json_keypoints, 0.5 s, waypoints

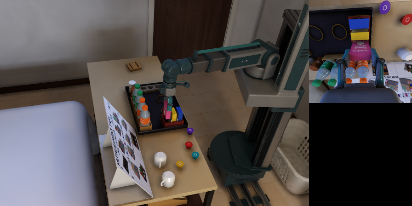R 593 303 148, 0 0 -100, -23 97 0, 54. Base. Camera 703 1532 1225, -3 -75 -66, -100 0 4
{"arm": {"points": [592.6, 302.2, 268.0, 601.2, 266.5, 147.9, 583.9, 338.6, 148.1]}, "base": [0.0, 0.0, 0.000]}

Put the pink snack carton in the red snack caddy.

{"arm": {"points": [592.0, 302.0, 251.2, 600.6, 267.5, 131.0, 583.2, 337.4, 131.3]}}
